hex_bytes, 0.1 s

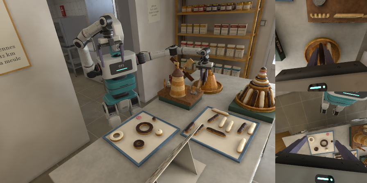R -199 355 1106, 0 100 0, 89 0 45, 128. L 515 693 1413, 6 100 8, -82 0 57, 24. Base. Camera 822, -5 47 88, 99 11 0

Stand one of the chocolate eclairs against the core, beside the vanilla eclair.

8008008008008008000007E78018778147E7843D66800800800
